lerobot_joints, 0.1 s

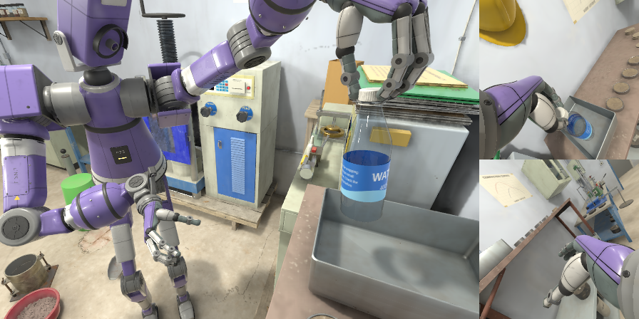R joints 52 13 -84 115 -41 -80 157, 425 140 5, 60 77 -22, 79 -61 0, 89, tips 15 -5 125, 21 99 126, 4 99 125, -12 99 122. L joints 146 42 -101 52 84 -76 23, 626 377 373, 16 6 -99, -96 -24 -17, 22, tips 16 -27 124, 21 -64 125, 4 -65 125, -13 -60 121. Torso joints 491. Camera 843 115 442, -81 32 -49, 37 93 -1
{"right_j1.pos": 52.0, "right_j2.pos": 13.2, "right_j3.pos": -84.2, "right_j4.pos": 114.7, "right_j5.pos": -40.8, "right_j6.pos": -80.5, "right_j7.pos": 157.3, "right_grip.pos": 93, "right_thumb_x.pos": 15.0, "right_thumb_y.pos": -5.5, "right_thumb_z.pos": 124.7, "right_index_x.pos": 21.5, "right_index_y.pos": 99.0, "right_index_z.pos": 125.8, "right_middle_x.pos": 3.5, "right_middle_y.pos": 98.6, "right_middle_z.pos": 125.2, "right_ring_x.pos": -12.4, "right_ring_y.pos": 98.9, "right_ring_z.pos": 121.7, "left_j1.pos": 146.1, "left_j2.pos": 41.6, "left_j3.pos": -100.9, "left_j4.pos": 52.4, "left_j5.pos": 84.3, "left_j6.pos": -76.2, "left_j7.pos": 22.7, "left_grip.pos": 23, "left_thumb_x.pos": 16.1, "left_thumb_y.pos": -27.3, "left_thumb_z.pos": 124.3, "left_index_x.pos": 20.5, "left_index_y.pos": -63.6, "left_index_z.pos": 124.6, "left_middle_x.pos": 4.4, "left_middle_y.pos": -65.1, "left_middle_z.pos": 124.9, "left_ring_x.pos": -12.9, "left_ring_y.pos": -60.2, "left_ring_z.pos": 121.5, "t1.pos": 491.4}

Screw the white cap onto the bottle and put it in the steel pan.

{"right_j1.pos": 52.0, "right_j2.pos": 13.2, "right_j3.pos": -84.2, "right_j4.pos": 114.7, "right_j5.pos": -40.7, "right_j6.pos": -80.5, "right_j7.pos": 157.3, "right_grip.pos": 93, "right_thumb_x.pos": 15.1, "right_thumb_y.pos": -5.4, "right_thumb_z.pos": 124.8, "right_index_x.pos": 21.4, "right_index_y.pos": 99.0, "right_index_z.pos": 125.8, "right_middle_x.pos": 3.6, "right_middle_y.pos": 98.8, "right_middle_z.pos": 125.2, "right_ring_x.pos": -12.4, "right_ring_y.pos": 99.1, "right_ring_z.pos": 121.7, "left_j1.pos": 142.6, "left_j2.pos": 40.0, "left_j3.pos": -100.3, "left_j4.pos": 47.8, "left_j5.pos": 85.6, "left_j6.pos": -76.0, "left_j7.pos": 20.3, "left_grip.pos": 7, "left_thumb_x.pos": 16.4, "left_thumb_y.pos": -44.9, "left_thumb_z.pos": 119.2, "left_index_x.pos": 20.0, "left_index_y.pos": -54.3, "left_index_z.pos": 121.5, "left_middle_x.pos": 4.9, "left_middle_y.pos": -56.0, "left_middle_z.pos": 121.6, "left_ring_x.pos": -13.0, "left_ring_y.pos": -60.2, "left_ring_z.pos": 121.5, "t1.pos": 491.4}
